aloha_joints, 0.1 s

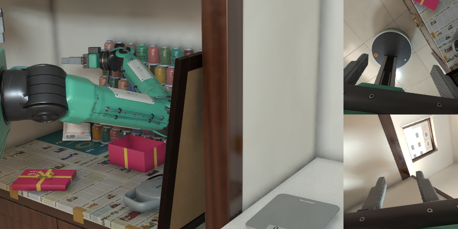R joints 53 53 -38 84 -38 54 -60, 705 -279 415, 35 94 -1, -93 35 14, 53. L joints 127 12 -86 96 -53 97 -92, 421 -52 543, 0 0 -100, 0 -100 0, 110. Torso joints 699. Camera -1233 -388 775, 95 -12 -28, -13 -99 -3
[2.215, 0.214, -1.501, 1.681, -0.919, 1.688, -1.610, 1.00, 0.927, 0.917, -0.664, 1.459, -0.663, 0.949, -1.055, 0.48, 0.699]

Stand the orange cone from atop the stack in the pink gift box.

[2.215, 0.214, -1.501, 1.681, -0.918, 1.688, -1.610, 1.00, 0.794, 0.864, -0.547, 1.460, -0.467, 0.796, -0.978, 0.48, 0.699]
